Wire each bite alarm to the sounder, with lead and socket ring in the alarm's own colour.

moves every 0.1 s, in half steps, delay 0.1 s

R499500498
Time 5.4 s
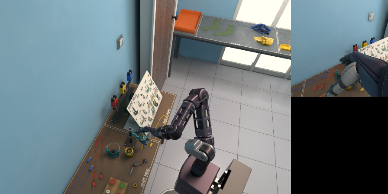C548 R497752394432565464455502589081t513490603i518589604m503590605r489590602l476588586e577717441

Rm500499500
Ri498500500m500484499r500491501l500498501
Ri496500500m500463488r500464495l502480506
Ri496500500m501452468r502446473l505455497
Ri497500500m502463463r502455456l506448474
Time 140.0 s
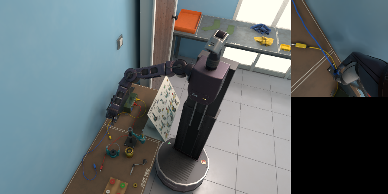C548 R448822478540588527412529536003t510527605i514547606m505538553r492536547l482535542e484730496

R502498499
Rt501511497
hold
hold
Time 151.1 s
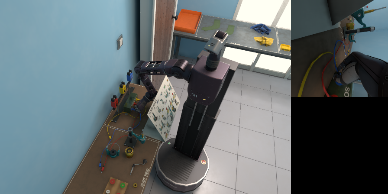C548 R489836512441578521466499406004t513528604i513551605m505537563r492533555l482533550e499738524

Rt500504499i501495499m500500499r500501500l500499500
Rt501511496i502488495m500500498r500500498l500500499
Rt502518492i503482491m500500497r500500498l501500498
Rt502519492i504481491
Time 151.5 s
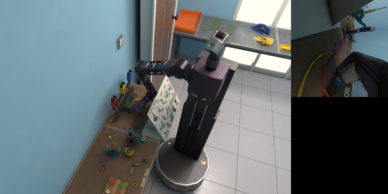C548 R489836512441578521466499406000t513532603i514546604m505537561r492534554l482533549e499738524

Rt502517493i503483492m500500497r500500498l501500498
Rm500500497r500500498l500500498
Rt502509497i502490496r500500498
Rt501503500i501496499m500500497r500500498l500500498
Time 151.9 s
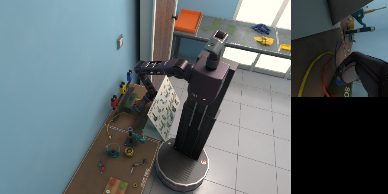C548 R489836512441578521466499406000t513533603i514546604m505537556r492534551l482533546e499738524

R499498498t500501500i500497499r500500498
R494498501t500501500i500498500l500501499
R489498501m500500501r499501499
R487498501r499501500
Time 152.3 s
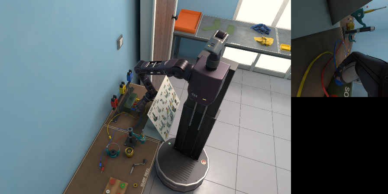C548 R488836512441578521466499406000t514532604i514547605m505537555r492534549l482534545e499738524

R489500501m500500502l500500501
Rt499501500r500500501
R492500502i499499500m500500502r500500501
Rt498500500r500500502l501500501
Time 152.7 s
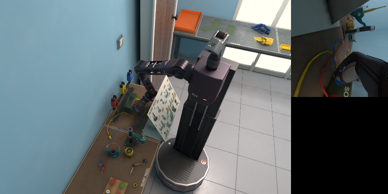C548 R488836512442578520466499406000t514531604i514546605m505537557r491534550l482534546e499738524

Ri499500500m500500502l501500502
Rt498502499i500498499m500500502r500500502
R487500501t499510496i501491496m500500501r500500501
R484500503t500519492i503483492m500500499r500500499l500500499
Rt501523489i504479489m500500497r500500498l500500498
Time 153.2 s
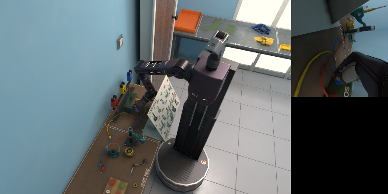C548 R487836512442579520466499406000t515532604i514545604m505537559r492534552l482534548e499738524

Rt501522490i504479489
R482498504m500500497r500500498l500500498
R480498505r500500498
R480496505m500500498l500501498
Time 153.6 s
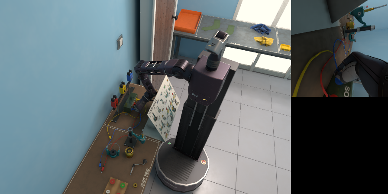C548 R487837512442579520467500406000t517536602i515541603m506537556r492534550l482534545e499737524

R482496504502500504500m500500498r500501498
hold
Rt499520490m500501498l500501499
Ri503482490r500501499
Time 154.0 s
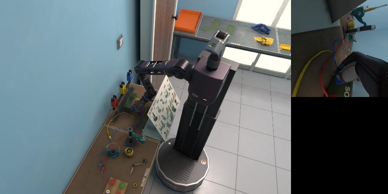C548 R487837512442579520467500406000t517535603i515541603m506537554r492535548l482535544e499737524

R488496503
R494498501
R497498499
R501498497
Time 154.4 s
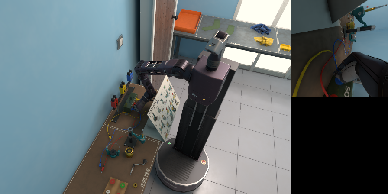C548 R487837512442579520467500406000t517535603i515542603m506538552r492536547l482535543e499738524

hold
Rt496499501i499503501m500499510r500498508l501497507
Rt498508497i501494497m500499508r500498507l501498506
Rt499517492i503485492m500499504r500499503l501499503
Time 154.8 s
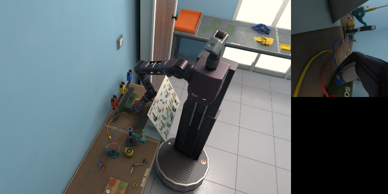C548 R487837512441578521467500406000t515535603i514543604m506536559r492534553l482533548e499738524

Rt501522489i504480489m500500497r500500498l500500498
Ri504482490m500500497
Rt500519491l500500499
Rt500512495i502490495m500500501r500500501
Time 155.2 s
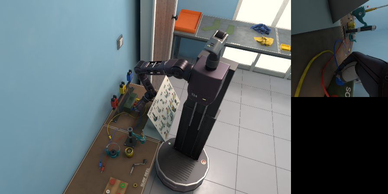C548 R487837512441578521467500406000t515537603i515541603m506537557r492534551l482533546e499738524

R499496498t498498500i500503500m500500502r500500503l500500501
Rt497488501i498512502
Rt497486502i498514503m500500502r500501503l500500501
Rt497486501i498514502m500500502r500500502l500500501
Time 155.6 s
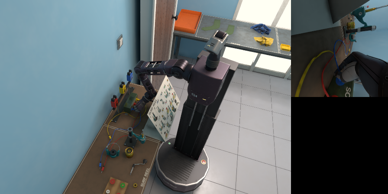C548 R487837512441578521467500406000t514531603i514547604m506537559r492534553l482533547e499738524

Rt498491501i499509501l500500501
Rt500498500i500502500m500500502l500500501
Rt500502500i500498500l500500501
Rm500500502l500500502
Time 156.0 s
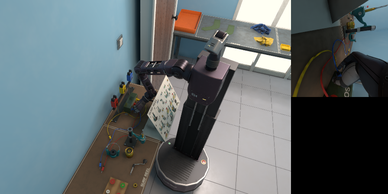C548 R487837512441578521467500406013t512521604i513557606m506536561r492534555l482533548e499738524

Rt500502500
R505496498
R508492498502500499500
hold
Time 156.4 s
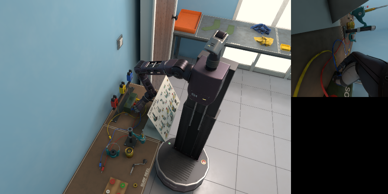C548 R487836512441578521467500406010t512524604i513555605m506536562r492534555l482533550e499737524

hold
R501498497
hold
Rt500504500i500494500
hold
Rt500504500
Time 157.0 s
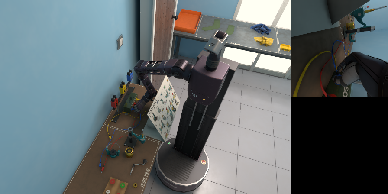C548 R488836512441578521467500406007t512525604i513553606m506536562r492534555l482533550e499737525

Rt501503499i501495498
Rt501510497i502489496m500500498r500500499l501500499
Rt500501500i500501500m499500500r500500501l501500500
hold
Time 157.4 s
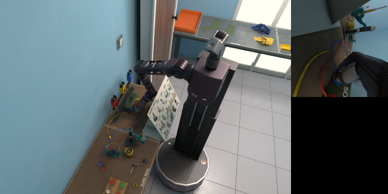C548 R488836512441578521467500406000t513531603i514547604m506537562r492534555l482533549e499737524

Rt500503499i500497499r499500500
Rt501511496i502488495m500500497r500500498l500500498
Rt500506498i501492497
R496500500t501503499i501495498r500500497
R491500504i501496499m500500497l500500498
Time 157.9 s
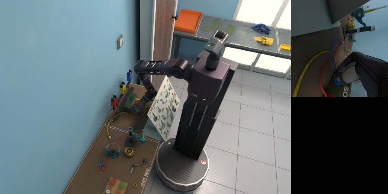C548 R488836512442578521467500406000t513531603i514547604m505537559r492534553l482533548e499737525

R489500505t500503499r500500498
R488500503t500506498i501494498m500500497r500500498l500500498
R488500503t500507498i501492497m500500497r500500498l501501498
Rt500508498i501491497r500500498
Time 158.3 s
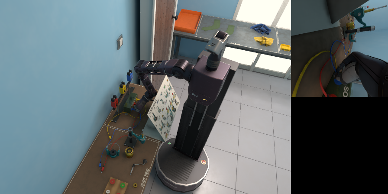C548 R487836512442579521467500406000t514532603i515546604m505537556r492533551l482533546e499737524

Rt500510497i501490496m500500498r500500498l500501498
Rt500511496i501489495m500500498r500501498
Rt500513495i501486494m500501498
R486500504t501520491i503479490l500501499
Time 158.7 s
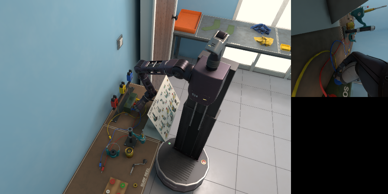C548 R487836512442579521467500406000t514532603i514546604m505537554r492534549l482534544e498737524

R483500506t502521490i504478489r500501499
hold
Rt502522490
R483500506
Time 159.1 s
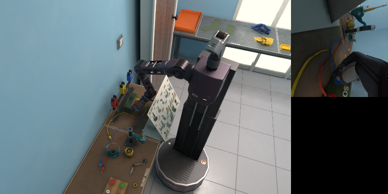C548 R487836512442579521467500406000t515533603i515546605m505538553r492535548l482535543e498737525

R479500507i503478488r499501499
hold
hold
R488500503
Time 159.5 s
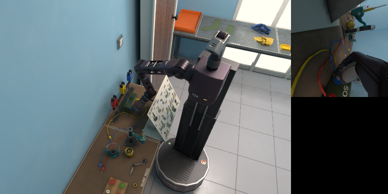C548 R486836512442579521467500406000t515533603i515546605m505538553r491536547l482535543e498736525

R496500500
R503500497
R507500497
R507498497
